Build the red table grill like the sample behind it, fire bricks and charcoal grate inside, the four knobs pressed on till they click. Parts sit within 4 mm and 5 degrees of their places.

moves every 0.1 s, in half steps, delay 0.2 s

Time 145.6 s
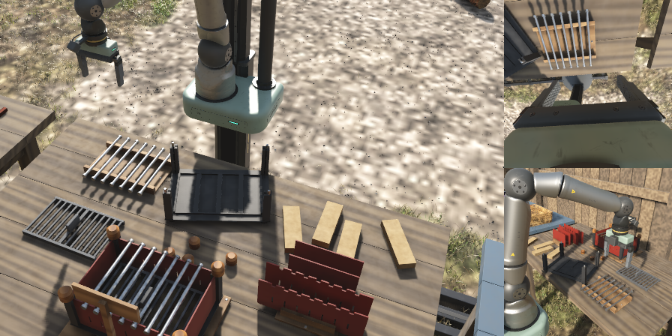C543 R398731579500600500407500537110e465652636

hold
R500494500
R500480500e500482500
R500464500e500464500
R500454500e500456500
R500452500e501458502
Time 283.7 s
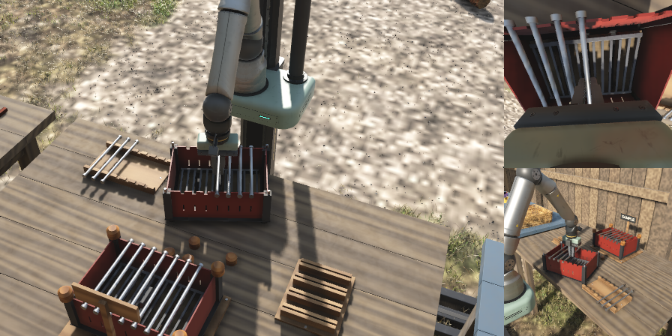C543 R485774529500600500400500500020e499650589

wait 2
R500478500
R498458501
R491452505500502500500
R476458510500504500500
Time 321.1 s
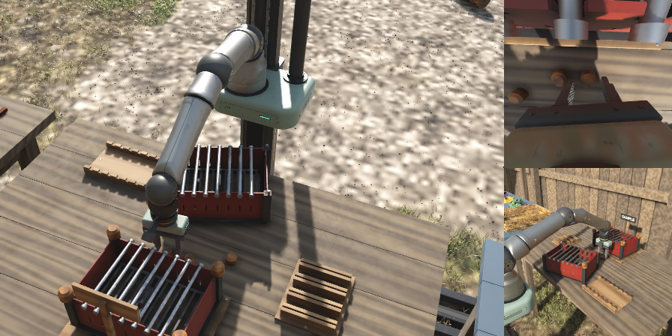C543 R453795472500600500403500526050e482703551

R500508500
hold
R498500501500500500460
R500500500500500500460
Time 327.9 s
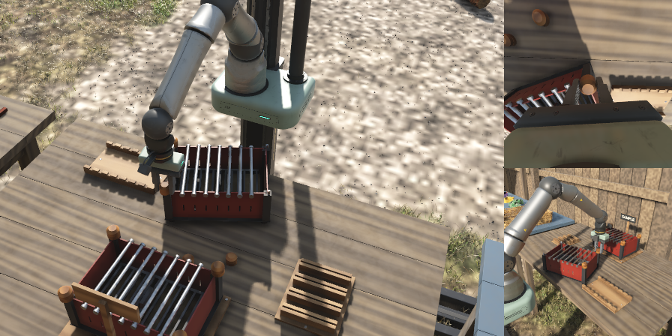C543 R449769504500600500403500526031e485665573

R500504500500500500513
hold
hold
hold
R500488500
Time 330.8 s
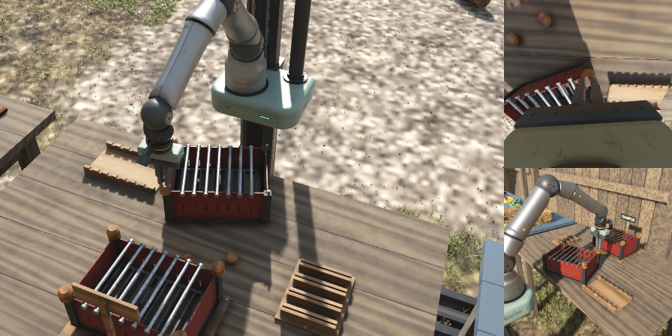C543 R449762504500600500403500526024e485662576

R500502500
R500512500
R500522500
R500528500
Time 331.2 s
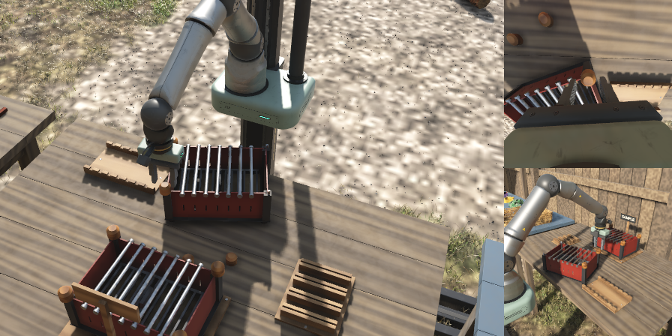C543 R449762504500600500403500526044e485662576

R500526500
R500514500
hold
hold
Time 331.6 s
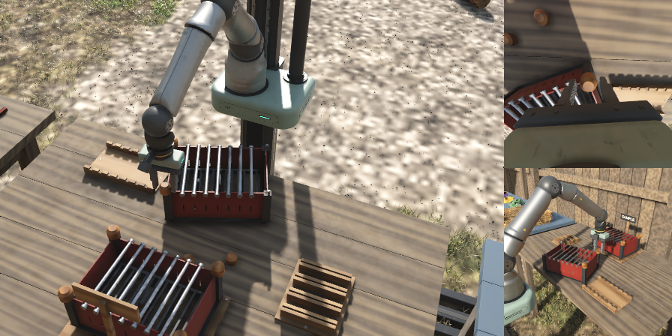C543 R449767504500600500403500526044e485664574

R500500500500500500460
R500500500500500500460
R500500500500500500464
hold
hold
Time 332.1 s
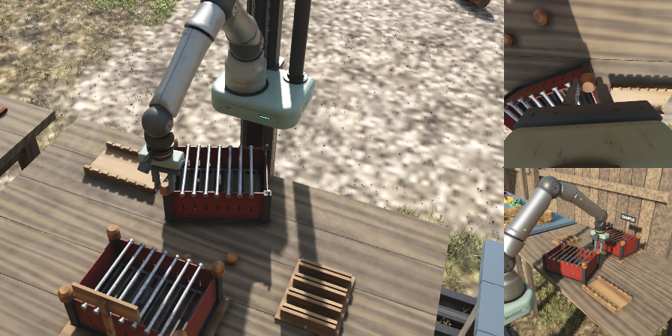C543 R449768504500600500403500526031e485664574

hold
R500498500
R500496500
hold
hold
R500496500500500500513
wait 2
R500500500
hold
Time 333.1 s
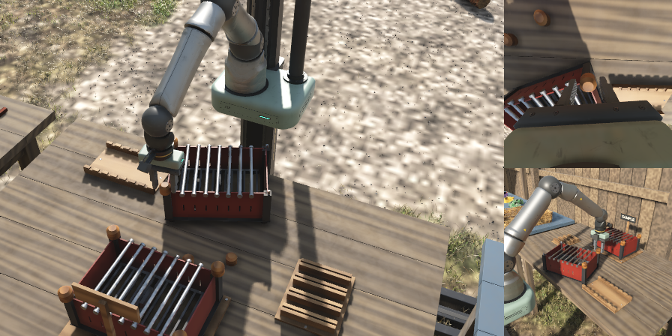C543 R449767504500600500403500526044e485664574

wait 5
R498480501
R500460500
R503452495
R506460487500500500506
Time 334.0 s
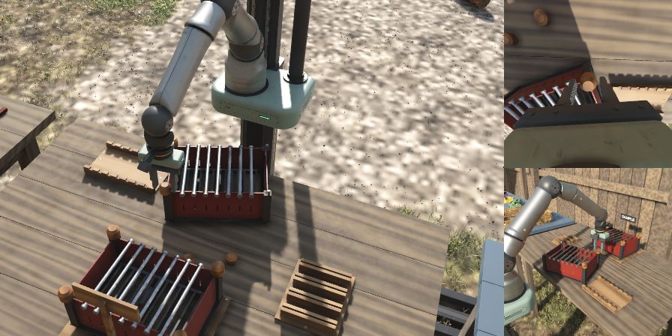C543 R449765504500600500403500526044e485663575

R515486468
R523512448
R532538432
R535552427
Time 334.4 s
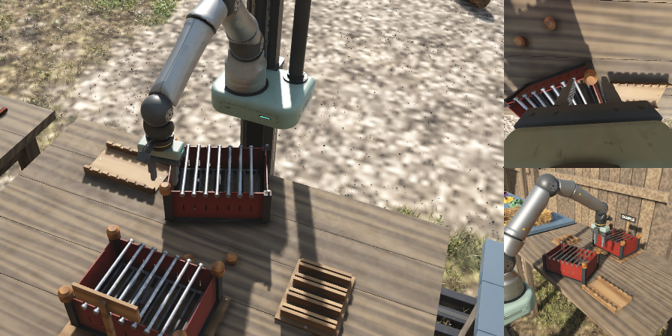C543 R451758501500600500403500526050e486662575

R534562425
R534566425
R535566427
R532566432
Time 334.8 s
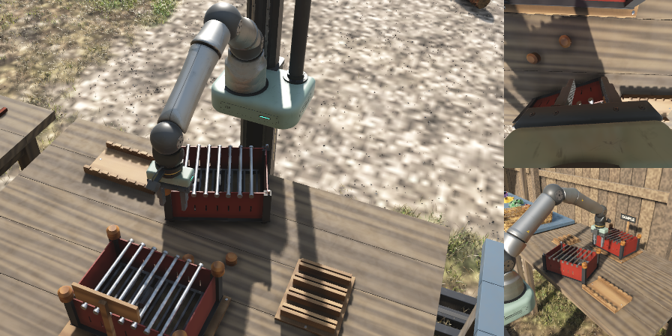C543 R458768485500600500403500526050e487676564

R527562443
R519554456
R511542471
R506530485
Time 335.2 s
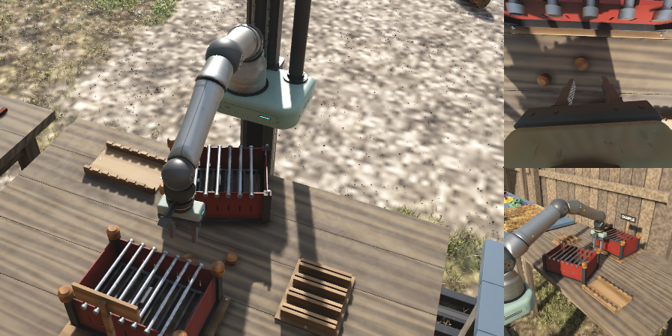C543 R465782471500600501403500526050e488695553

R503514495
R501504497
hold
hold
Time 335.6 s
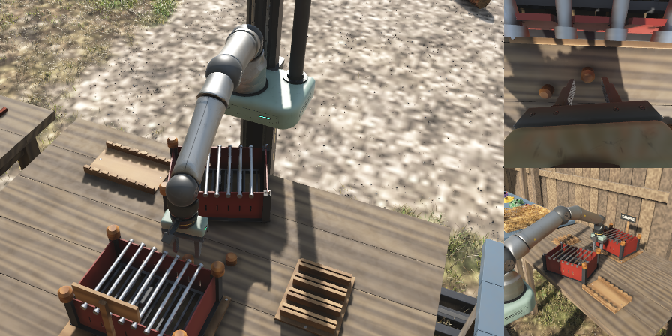C543 R466789467500600500403500526050e488703550

R500514500
R502530499
R502540499
R500536500
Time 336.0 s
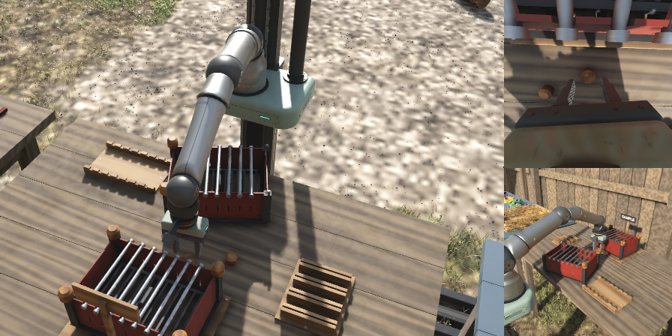C543 R467790466500600500403500526050e488704550

R500530500
R500520500
R500510500
hold
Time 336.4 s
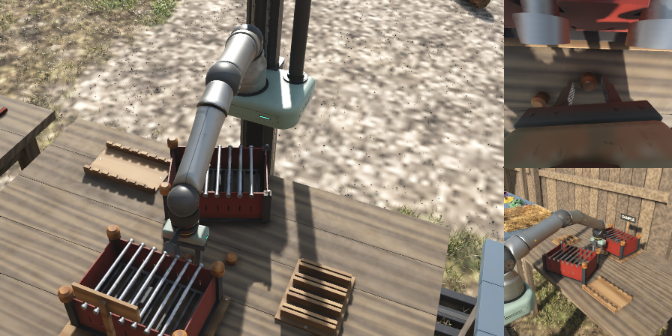C543 R467798466500600500403500526050e488708549

hold
R500500500500500500460
R500500500500500500460
R500500500500500500460
R500500500500500500490
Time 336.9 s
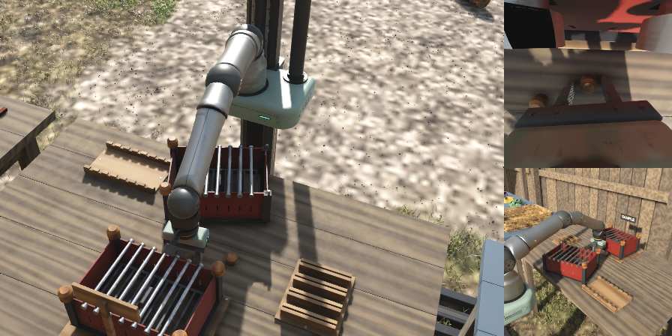C543 R467799466500600500403500526050e488709548

R500500500500500500490
R500500500500500500490
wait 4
R503480501
R508458506
R527440518
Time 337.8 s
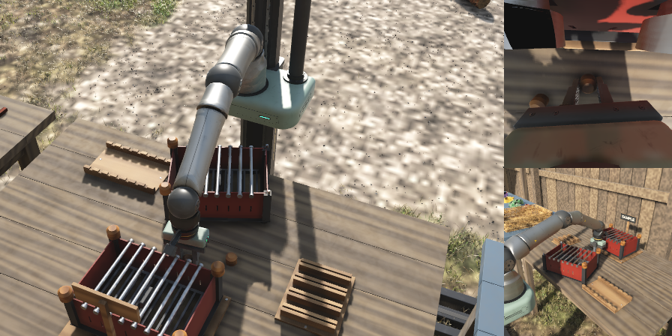C543 R467799466500600500403500526031e488709548

R549438534
R566440546e551404534
R572446552
R574452553
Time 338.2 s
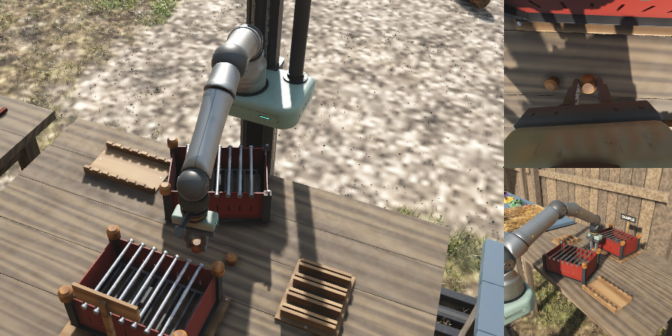C543 R474786472500600500403500526031e492695552

R577454555
R579454554
R579454554
R577456555
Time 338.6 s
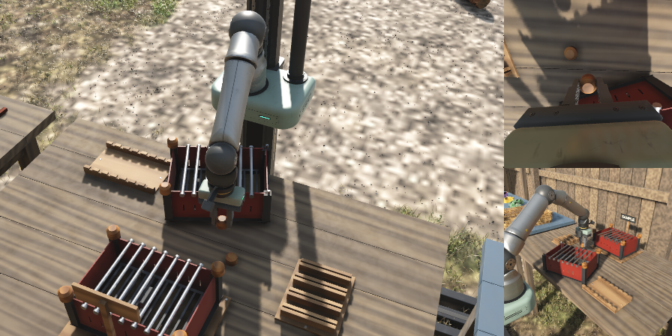C543 R491776483500600500403500526031e503677561

R577456555
R574458551
R569462549
R557470540
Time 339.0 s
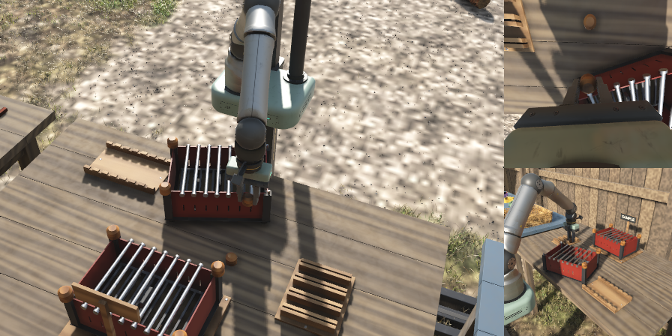C543 R508766495500600500403500526031e512663573

R544480532
R527496518
R511508507
R503516501
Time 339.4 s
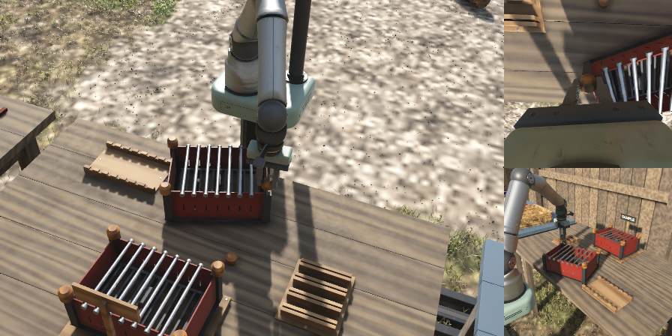C543 R520760504500600500403500526031e517656581

R500516500
R500510500
hold
hold
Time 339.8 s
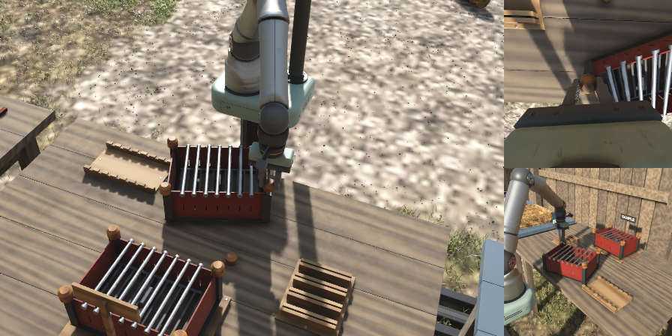C543 R520763504500600500403500526031e517657581

R502508499
R501516497
R500518500
R500516500
R500516500
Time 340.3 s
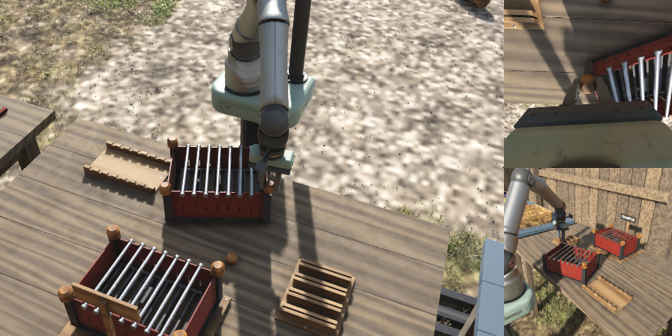C543 R521765504500600500403500526031e518658580

R500514500
hold
R500506500
hold
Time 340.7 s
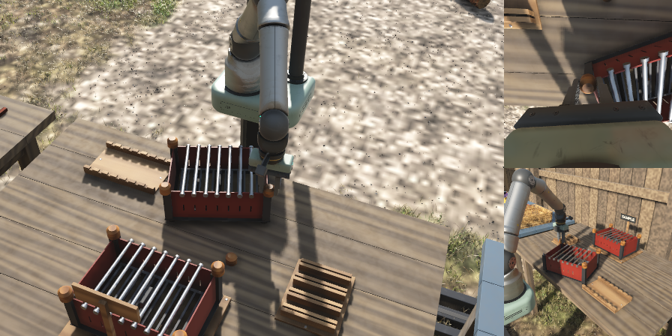C543 R521768504500600500403500526031e518659579

hold
R500506500500500500513
hold
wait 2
R500488500
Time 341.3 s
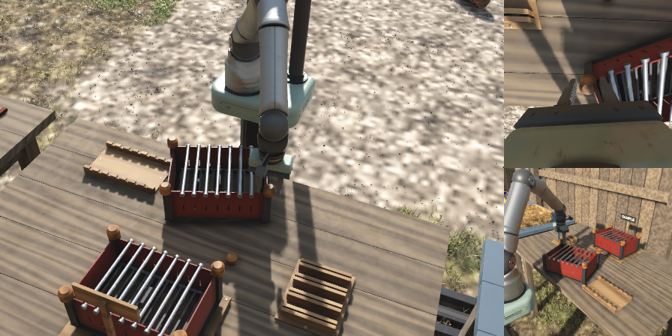C543 R521769504500600500403500526044e518659579

R500470500
R501462502
R501472502
R500484500
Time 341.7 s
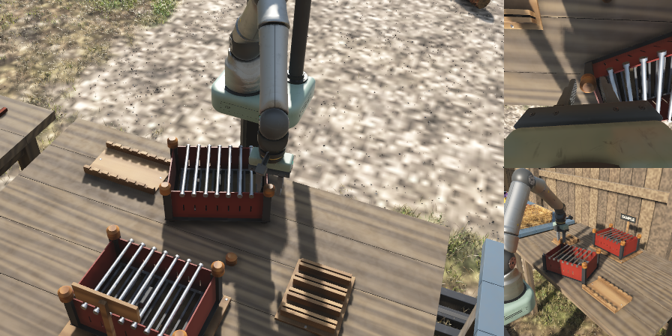C543 R521766504500600500403500526044e517658580

hold
hold
R500500500500500500460
R500500500500500500460
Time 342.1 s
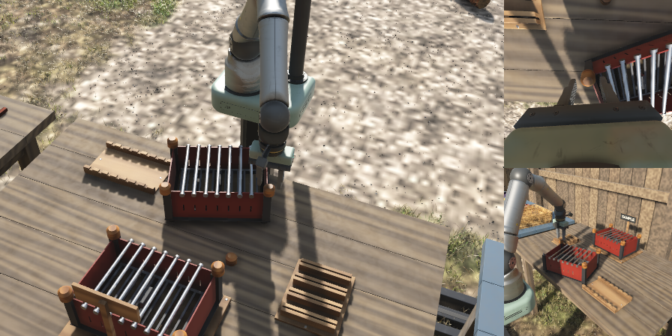C543 R521762504500600500403500526044e517656582

R500500500500500500473
hold
R500502500
R500512500
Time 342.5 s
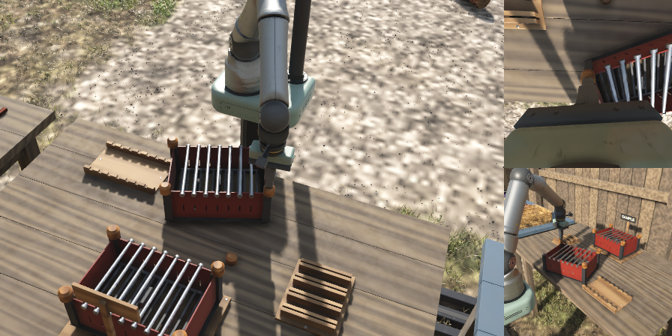C543 R521762504500600500403500526000e517656582

R500522500
R500524500
R501530502
R501532502
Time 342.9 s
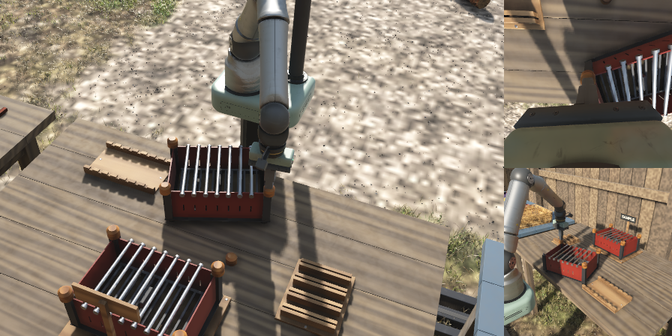C543 R521763504500600500403500526000e517657581

R501528502
R501512502
R503494501
R503488501
